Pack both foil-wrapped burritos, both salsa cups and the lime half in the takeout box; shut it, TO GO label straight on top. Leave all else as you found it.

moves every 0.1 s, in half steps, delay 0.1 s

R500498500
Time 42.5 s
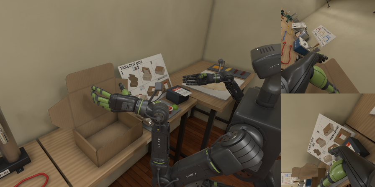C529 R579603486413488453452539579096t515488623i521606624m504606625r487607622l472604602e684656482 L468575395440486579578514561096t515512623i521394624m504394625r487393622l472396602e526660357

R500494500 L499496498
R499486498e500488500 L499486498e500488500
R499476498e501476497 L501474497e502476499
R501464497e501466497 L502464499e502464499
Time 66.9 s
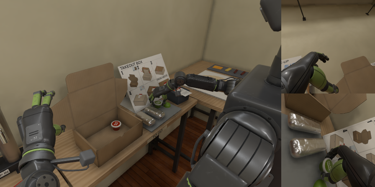C529 R529643474498597523400496505042t516517624i524572625m506576625r490540564l479540558e629603450 L438572348485535593531591471089t515505624i524401625m506401625r490460566l479461560e504629287

R498464494t500510499r500500497l500500498
R487444475500498500500i500493499m500492499r500500497l500500498e484480512
R472432456i500494499m500493498r500500497l500500498
R459428443500496500500
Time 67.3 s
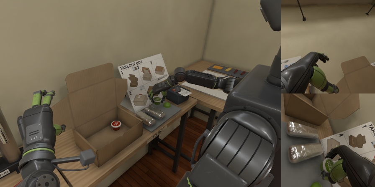C529 R526632469497597523400496504040t516517624i524571625m506575625r490540560l479540555e625599452 L439571348485535593531591471089t515505624i524401625m506401625r490460566l479461560e504629287

R453432435500494500500t500511498r500501497l500501498
R451438432500494500500
R450448425500490500500
R445464419500484500500t500511499r500501498l500501498
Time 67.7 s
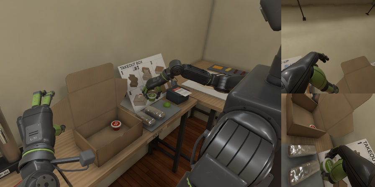C529 R514619454496597523400496498040t515517624i524571625m506574625r490541558l478541553e611598453 L438572348485535593531591471089t515505624i524401625m506401625r490460566l479461560e504629287

R441480416500478500500
R440492415500476500500
R440498415500474500500i499496499r499501499
R440500415498474501500
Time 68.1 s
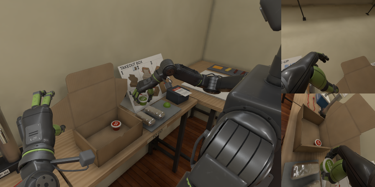C529 R500617435493597522402497480040t515517624i524571625m506574625r490542556l478542551e595598449 L438572348485535593531591471089t515505624i524401625m506401625r490460566l479461560e504629287

R441502416498478501500
R441506416500486500500
R443508418501492502500
R455506434499494503500
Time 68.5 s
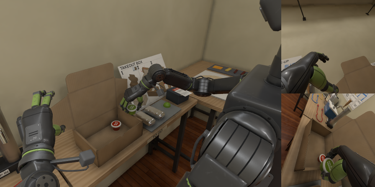C529 R487619416490597521405497469041t515517624i523571625m506574625r490542556l478542551e580599441 L438572348485535593531591471089t515505624i524401625m506401625r490460566l479461560e504629287

R470504453
R488502477
R498498494
hold
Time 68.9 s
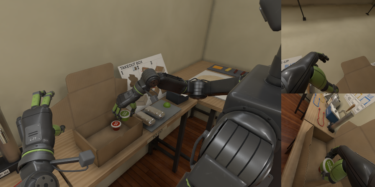C529 R482620409489597520406497467041t515517624i523571625m506574625r490542556l478542551e575599437 L438572348485535593531591471089t515505624i524401625m506401625r490460566l479461560e504629287

hold
R503498501
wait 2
R504498502
hold
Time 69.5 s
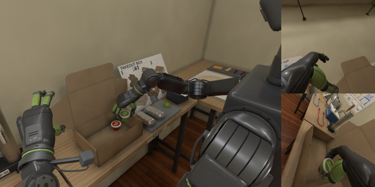C529 R482620410489597520406496467041t515517624i523571625m506574625r490542556l478542551e575599438 L438572348485535593531591471089t515505624i524401625m506401625r490460566l479461560e504629287

hold
hold
R503522501
R503550501
R501574502
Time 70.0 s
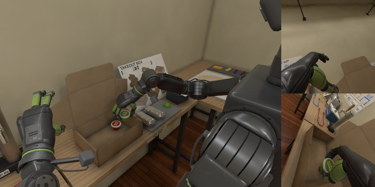C529 R482624410489597520405496468041t515517624i523571625m506574625r490542556l478542551e577602437 L438572348485535593531591471089t515505624i524401625m506401625r490460566l479461560e504629287

R501586502
R503578501
R503562501
R503540501
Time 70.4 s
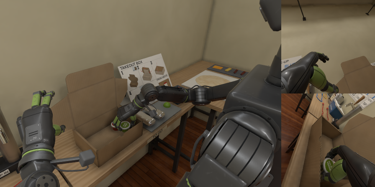C529 R482641410489597520406496467041t515517624i523571625m506574625r490542556l478542551e580609434 L438572348485535593531591471089t515505624i524401625m506401625r490460566l479461560e504629287

R503524501
hold
R502500499
hold
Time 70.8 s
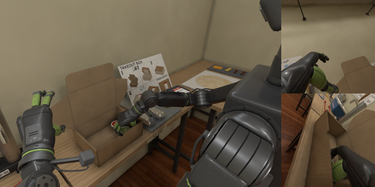C529 R482646410489597520406496467040t515517624i523571625m506574625r490542556l478542551e581610433 L438572348485535593531591471089t515505624i524401625m506401625r490460566l479461560e504629287

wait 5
R502496499
hold
hold
hold
R503496501t500505499i500498500m500497499
Rt499500500i500499500m500499500
R503496501t500498500i500502500m500502500
Rt500496500i500504500m500504500
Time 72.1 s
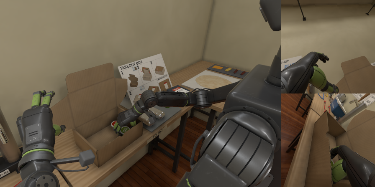C529 R482645410489597520406496467042t515516624i524571625m506575625r490542556l478542551e581610433 L438572348485535593531591471089t515505624i524401625m506401625r490460566l479461560e504629287

Rt500490500i500514500m500511500r500499502l500499501
Rt500488500i500515500m500513500r501497503l500500503
Rt500493500m500509500r500499506l500499504
R503494501t500498500i500505500r500499504
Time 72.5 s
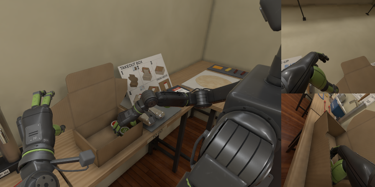C529 R482645410489597520406496467065t515505624i524585625m507587625r490540558l478541553e581610433 L438572348485535593531591471089t515505624i524401625m506401625r490460566l479461560e504629287

R503482501t500501500r500500503l501498505
R504466500r500500502l501498503
R506442501r500500502l501499503e489472516
R506422501r500500502
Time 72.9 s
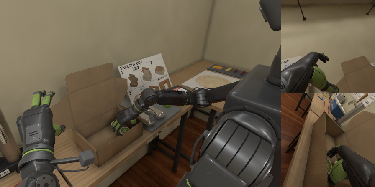C529 R482640410489597520406496467068t515505624i524588625m507588625r490540563l478539558e580607435 L438572348485535593531591471089t515505624i524401625m506401625r490460566l479461560e504629287

R506404501499498498500r500500502l500500501
R506396501r500500502l500500501
R514394510497498499500
R530404524496498498500
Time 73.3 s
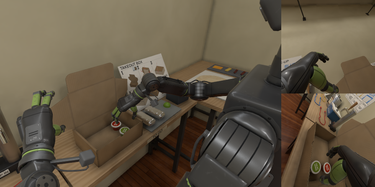C529 R483619411489598519406496467067t515505624i524588625m507588625r490540565l478539559e576597439 L438572348485535593531591471089t515505624i524401625m506401625r490460566l479461560e504629287

R554430544496496498500
R573456558493494497500r500500501
R583478566493496497500
R584492567493496497500
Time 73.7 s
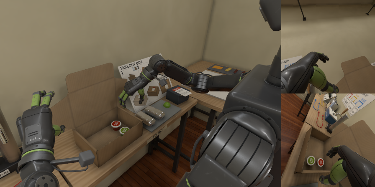C529 R495606421490598515407496464067t515505624i524588625m507588625r490540566l478539560e587594448 L438572348485535593531591471089t515505624i524401625m506401625r490460566l479461560e504629287

R585498566495496496500
R585500566495496496500
R584500567495496496500
R584498567493496497500
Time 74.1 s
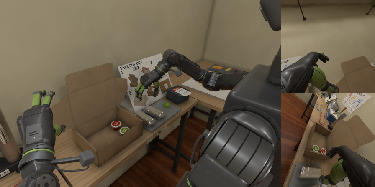C529 R514606436492599511408497461067t515505624i524588625m507588625r490540566l478539560e606594454 L438572348485535593531591471089t515505624i524401625m506401625r490460566l479461560e504629287

R584498567493496497500
R585500566496494498500
R584504567495494496500
R583510566493496497500
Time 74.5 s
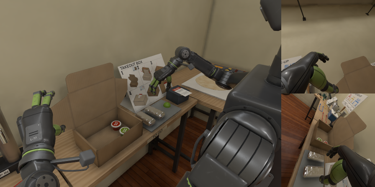C529 R532606451493600507409496458067t515505624i524588625m507588625r490540566l478539560e625592456 L438572348485535593531591471089t515505624i524401625m506401625r490460566l479461560e504629287

R578528562493496497500
R570548557
R560566549499498498500
R552576540499498498500
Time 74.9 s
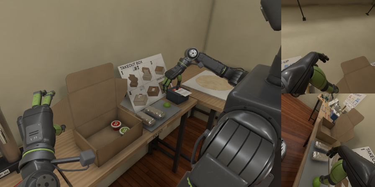C529 R549614464494600503410496456067t515505624i524588625m507588625r490540566l478539560e639592453 L439572348485535593531591471089t515505624i524401625m506401625r490460566l479461560e504629287

R540568529
R525548517499500498500
R513524509
R504506502500500500500
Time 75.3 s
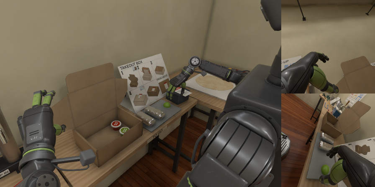C529 R556628470495600502411497455067t515505624i524588625m507588625r490540566l478539560e644594451 L439572348485535593531591471089t515505624i524401625m506401625r490460566l479461560e504629287

hold
R501496497
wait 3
R501498497
hold
R501498497
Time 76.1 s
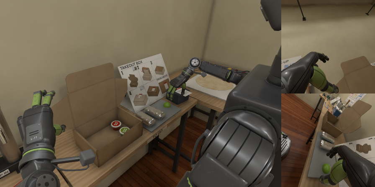C529 R556628470495600502411497455067t515506624i524588625m507588625r490540566l478539560e644594451 L438572348485535593531591471089t515505624i524401625m506401625r490460566l479461560e504629287

hold
hold
R490496506500494500500
R476498515500488500500
R466498524500484500500
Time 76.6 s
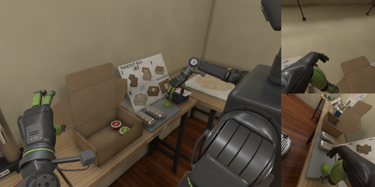C529 R553628472495600501413496451067t515505624i524588625m507588625r490540566l478539560e640595452 L439572348485535593531591471089t515505624i524401625m506401625r490460566l479461560e504629287

R462500527500480500500
R467498523500482500500
R476498515500488500500
R490496506
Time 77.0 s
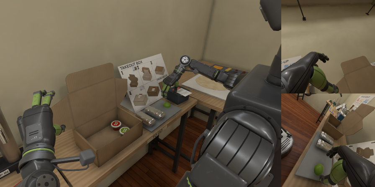C529 R546628477495600500420496441067t515505624i524588625m507588625r490540566l478539560e627595454 L438572348485535593531591471089t515505624i524401625m506401625r490460566l479461560e504629287

hold
hold
R502498499
hold
hold
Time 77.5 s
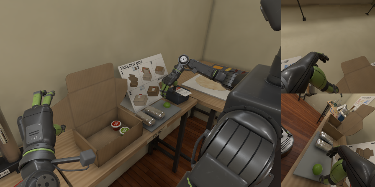C529 R546628477495600500420496440067t515505624i524588625m507588625r490540566l478539560e626595454 L438572348485535593531591471089t515505624i524401625m506401625r490460566l479461560e504629287

hold
R502498499
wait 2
R501518502t500505500i500495500m500495500
R499538503
R498556501t500505500i500495500m500495500
